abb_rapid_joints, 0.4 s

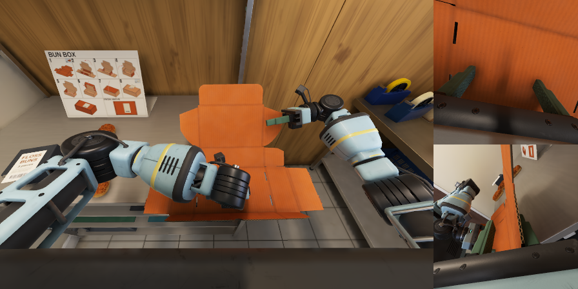R joints 77 32 -33 62 124 -89 -46, 586 -184 967, -11 97 -20, 83 -2 -55, 41. L joints 99 9 -96 116 53 -96 108, 378 -27 839, 33 0 -94, 1 -100 0, 105. Torso joints 412. Base. Head 0 50. Camera 187 0 1313, 64 0 -77, 0 -100 0
T_ROB_R: MoveAbsJ [76.8,32.2,-33.2,62.3,124.0,-88.7,-46.0], vmax, fine, tool0;
T_ROB_R: g_MoveTo 40.6;
T_ROB_L: MoveAbsJ [99.0,8.7,-95.7,116.4,52.8,-96.5,107.9], vmax, fine, tool0;
T_ROB_L: g_MoveTo 105.4;
Set_torso [411.7];
Set_base [0.0,0.0,0.0];
Set_head [-0.1,50.1];

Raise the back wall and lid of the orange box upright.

T_ROB_R: MoveAbsJ [74.1,41.9,-32.2,89.3,114.6,-83.0,-52.2], vmax, fine, tool0;
T_ROB_R: g_MoveTo 26.4;
T_ROB_L: MoveAbsJ [98.5,8.7,-96.5,115.8,52.2,-95.8,107.6], vmax, fine, tool0;
T_ROB_L: g_MoveTo 106.1;
Set_head [0.1,50.0];
